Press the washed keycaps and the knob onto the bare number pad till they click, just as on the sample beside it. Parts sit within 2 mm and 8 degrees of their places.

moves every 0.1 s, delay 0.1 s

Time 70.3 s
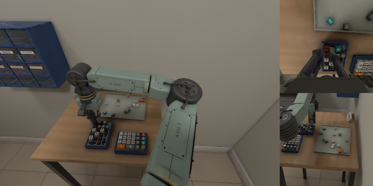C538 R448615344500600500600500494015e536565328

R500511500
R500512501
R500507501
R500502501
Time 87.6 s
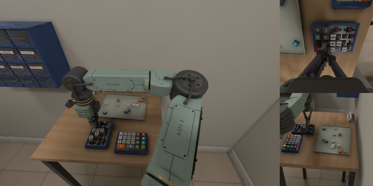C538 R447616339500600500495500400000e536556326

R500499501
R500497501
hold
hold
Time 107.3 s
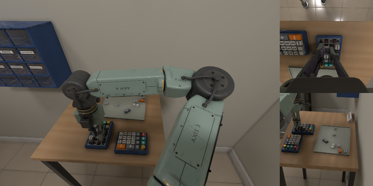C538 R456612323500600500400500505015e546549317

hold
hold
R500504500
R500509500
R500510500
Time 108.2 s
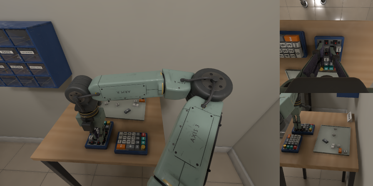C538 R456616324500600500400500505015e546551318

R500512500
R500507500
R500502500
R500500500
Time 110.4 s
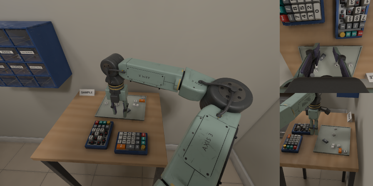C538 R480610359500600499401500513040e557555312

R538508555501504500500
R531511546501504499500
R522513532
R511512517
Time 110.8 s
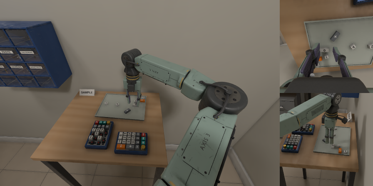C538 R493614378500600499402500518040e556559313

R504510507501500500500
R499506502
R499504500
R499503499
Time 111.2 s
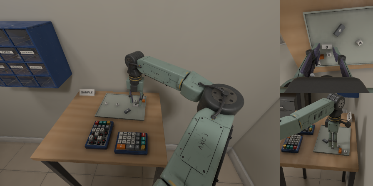C538 R494617380500600500402500518040e556561314

hold
hold
hold
R499505499
R499510499
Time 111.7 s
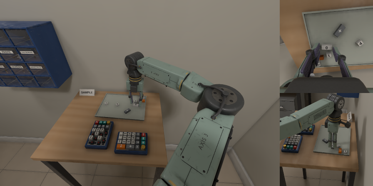C538 R494618379500600500402500518040e556561314

R499510499
R500505499500500500491
hold
hold
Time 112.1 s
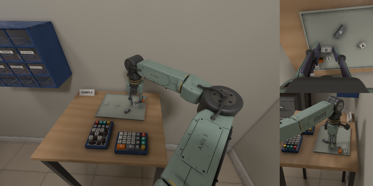C538 R494620379500600500402500518036e557562314

hold
R500499501
R500494501
R499488499500500500496
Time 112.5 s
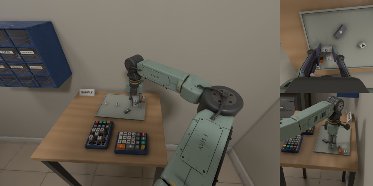C538 R494620379500600500402500518034e557562314

R495481494
R490477486500499500500
R479479472500498500500
R468483458500497500500
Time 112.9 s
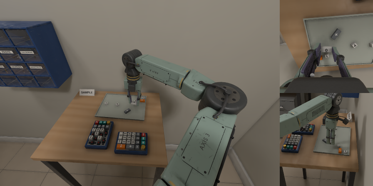C538 R490611373500600501401500517034e557557312

R461492449499497500500
R458497444499497500500e495494502
R456500442499496500500
R455501441499496500500
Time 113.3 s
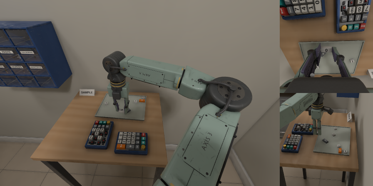C538 R473609351501600501401501512034e554553313

R455501441499496501500
R455501441499496501500
R460502448499497501500e473494516
R466503455499497500500e472508522
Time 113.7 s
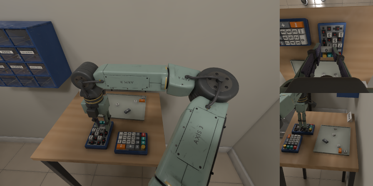C538 R455609328501600501400501507034e545548318

R477504470e480513518
R488504485e489509510
R495504494
R498503498
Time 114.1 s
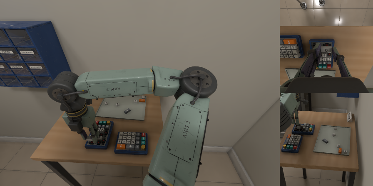C538 R449610319501600500400501505034e539552323

hold
R500501500
R500501500
hold
hold
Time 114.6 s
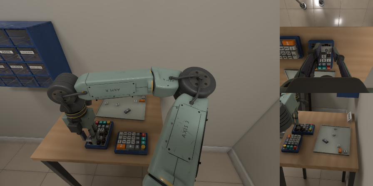C538 R449611319501600500400500505034e539552323

hold
R500504499
R500508499
R500510499
R500507499500500501500
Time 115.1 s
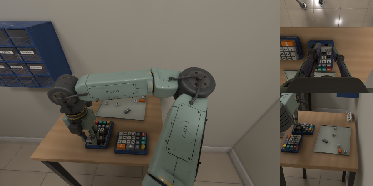C538 R449613319501600500400501505034e539553323

R500504500
R500501500500500500510
R500501500499500500505
hold
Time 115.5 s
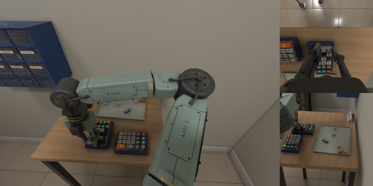C538 R448615319500600500400500505037e539553324

hold
R500501500500500500500
R500499500
R500497500
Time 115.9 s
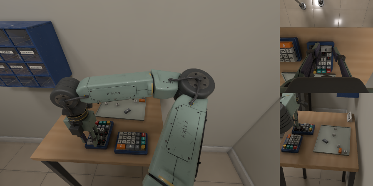C538 R448615319500600500400500505039e539553324

hold
hold
hold
R500500500500500500461
hold
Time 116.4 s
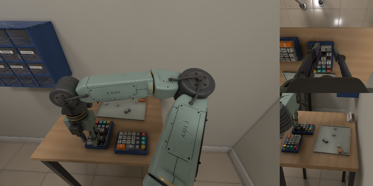C538 R449614319500600500400500505039e539553323

hold
hold
hold
hold
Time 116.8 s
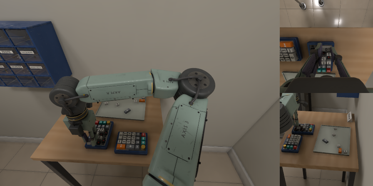C538 R449614319500600500400500505016e539553323

hold
hold
R500501501
R500506501
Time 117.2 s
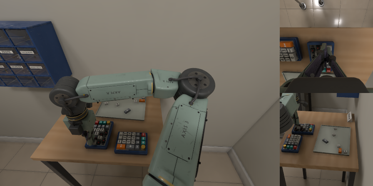C538 R449614319500600500400500505000e539553323

R501511501
R501511501
R501511501
R501505501
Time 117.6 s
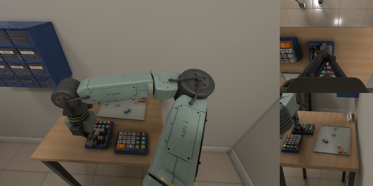C538 R448615319500600500400500505000e539554324

R501498501
R501497501
hold
hold
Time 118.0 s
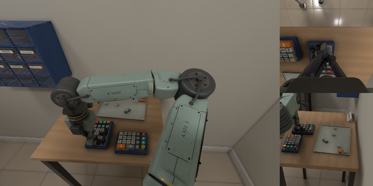C538 R449614319500600500400500505000e539553323

hold
R500497500
R500495501
R504492506500503500500
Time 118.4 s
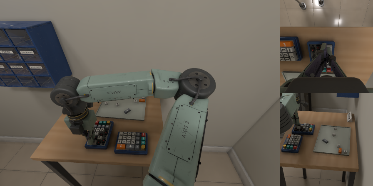C538 R449613319500600500400500505000e539553323

R509490514500508500521
R519491529500518500500
R528493543500526500500
R535497553500532500500e524501484
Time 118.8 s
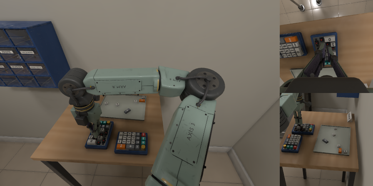C538 R454610328500600500403500523010e543552321

R538499558500534500500e521502486
R541500562500536500500e516501488
R540500560501536500500e509498492
R540500561501537499500e506499495
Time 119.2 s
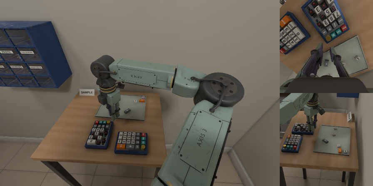C538 R472610355500600499429500571021e553552314

R539501561501536499500
R539505561501536499500
R536508557501534500500
R527511544501526500500
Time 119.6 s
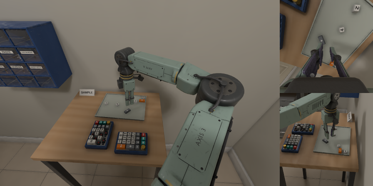C538 R488611379500600499473501596021e552553315

R519512531501518500500
R510512517501510499500
R503510507
R499507501
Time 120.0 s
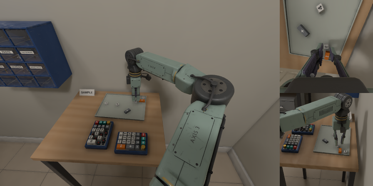C538 R494616388500600499490501600021e550555317

R499505500501500500500
hold
hold
R500500500
